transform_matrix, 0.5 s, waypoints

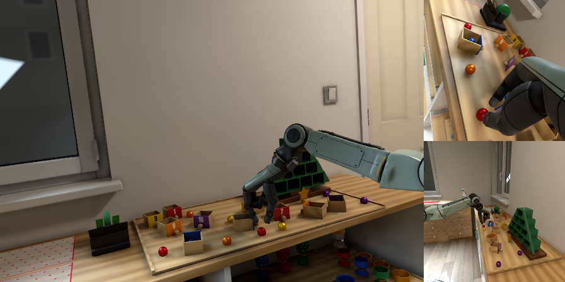R 558 223 63, 0 0 -100, 71 71 0, 4, tips 19 39 149, 21 73 150, 8 52 89, -13 49 80. Base. Camera -176 652 391, 92 -37 -10, -38 -92 -10
matrix: -0.707 0.708 0.003 0.558 0.708 0.707 0.001 0.223 -0.001 0.003 -1.000 0.063; gripper: 0.004; thumb: 0.019 0.039 0.149; index: 0.021 0.073 0.150; middle: 0.008 0.052 0.089; ring: -0.013 0.049 0.080
base: 0.000 0.000 0.000

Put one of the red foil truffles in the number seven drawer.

matrix: -0.706 0.708 0.003 0.559 0.708 0.706 0.001 0.222 -0.001 0.003 -1.000 0.037; gripper: 0.015; thumb: 0.019 0.032 0.149; index: 0.020 0.080 0.150; middle: 0.008 0.053 0.089; ring: -0.013 0.049 0.079
